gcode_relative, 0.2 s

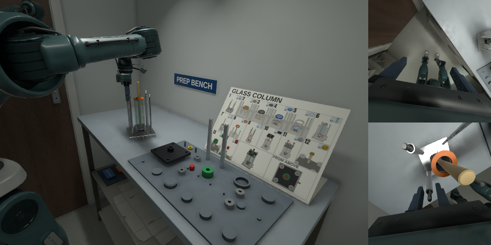R 523 -183 185, 1 0 -100, -87 -49 0, 30. L 393 137 338, 0 0 -100, 0 -100 0, 110. Base. Camera -299 -676 412, 91 22 -36, 25 -97 3

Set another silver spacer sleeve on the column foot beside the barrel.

T1 G91 G1 X-0.7 Y-2.2 Z40.3
